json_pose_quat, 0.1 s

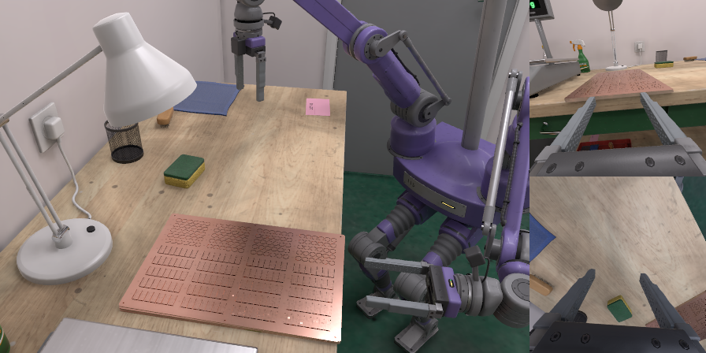R 520 -248 165, 0 0 -100, 0 100 0, 80. L 620 285 15, 71 -71 0, -71 -71 -1, 80. Camera 1077 604 588, -48 -68 -56, -82 58 0
{"right": {"position": [0.520, -0.248, 0.165], "rotation": [0.000, 0.000, 1.000, 0.000], "gripper": 0.080}, "left": {"position": [0.620, 0.285, 0.015], "rotation": [0.269, 0.652, -0.274, 0.654], "gripper": 0.080}}

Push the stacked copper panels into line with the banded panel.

{"left": {"position": [0.602, 0.304, 0.021], "rotation": [0.271, 0.654, -0.273, 0.652]}}
